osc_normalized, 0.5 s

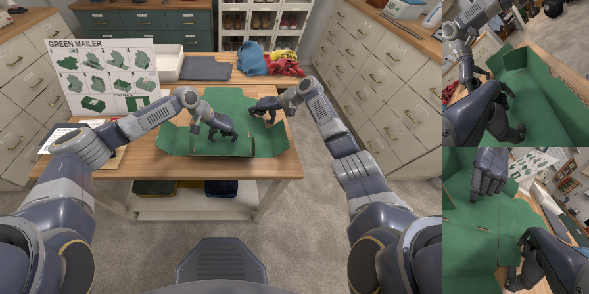R 641 -176 6, 5 9 -99, 43 90 10, 30, tips 16 16 107, 16 78 108, 6 44 75, -10 40 66, -21 39 60. L 520 -9 13, 1 -2 -100, -5 100 -2, 40, tips 13 -9 118, 15 -86 121, 7 -44 74, -10 -40 66, -21 -39 60. Base. Head 0 54. Camera 104 0 542, 59 0 -81, 0 -100 0

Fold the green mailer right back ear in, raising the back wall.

[-0.001, 0.081, -0.046, 0.000, 0.000, 0.000, 0.40, -0.006, -0.001, 0.004, 0.000, 0.000, 0.000, 0.000, 0.000, 0.000, 0.000, 0.000, 0.000, 0.000, 0.000, 0.000, 0.000, -0.001, 0.000, 0.000, 0.000, 0.000, -0.01, 0.005, -0.007, -0.003, 0.000, -0.006, -0.005, 0.000, 0.000, 0.000, 0.000, 0.000, 0.000, 0.000, 0.000, 0.000, 0.000, 0.000, -0.002, 0.000, 0.000]
